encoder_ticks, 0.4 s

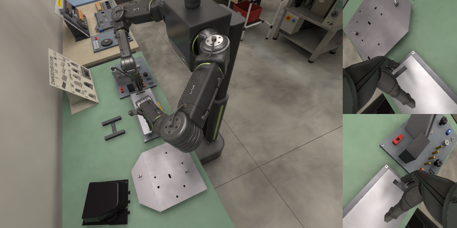R joints 79 47 -115 121 66 -66 171, 368 -130 969, -2 61 -79, -2 -79 -61, 81, tips 13 -11 103, 18 90 104, 3 91 105, -11 90 102, -24 88 86. L joints 80 47 -116 121 67 -66 171, 368 130 970, -3 -62 -79, 3 -79 61, 81, tips 13 11 103, 18 -89 104, 4 -90 105, -10 -89 102, -24 -88 86. Torso joints 892. Base. Camera 367 620 1701, -14 -56 -82, -92 38 -11
2946,2583,740,3429,2805,1292,3992,81,13,-11,103,18,90,104,3,91,105,-11,90,102,-24,88,86,2956,2581,731,3429,2813,1301,3992,81,13,11,103,18,-89,104,4,-90,105,-10,-89,102,-24,-88,86,892,0,0,2048

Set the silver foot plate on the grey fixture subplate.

2929,2566,748,3396,2835,1318,3967,73,13,-10,103,18,77,107,3,63,105,-10,83,104,-24,88,86,2936,2563,740,3393,2845,1329,3964,73,13,10,103,17,-65,109,4,-62,105,-10,-83,104,-24,-88,86,893,0,0,2048
